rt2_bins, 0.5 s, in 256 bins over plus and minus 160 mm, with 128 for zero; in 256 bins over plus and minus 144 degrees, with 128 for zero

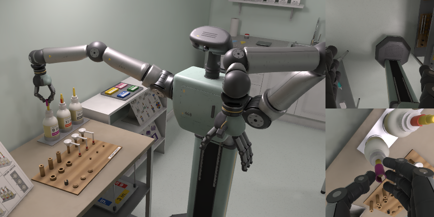R 311 -837 255, -6 5 -100, -82 56 8, 13, tips 0 -15 145, 23 14 146, 0 16 147, -23 12 146. L 425 233 420, 0 0 -100, 0 -100 0, 126, tips 0 76 145, 23 -74 147, 0 -74 147, -23 -74 147. Base. Camera 1174 481 940, -75 -49 -44, -56 82 5

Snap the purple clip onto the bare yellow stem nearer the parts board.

0 127 128 105 128 128 128 255 128 128 128 128 128 128 128 128 128 128 128 128 128 128 128 128 128 128 0 128 128 128 128 128 128 128 128 128 128 128 128 128 128 128
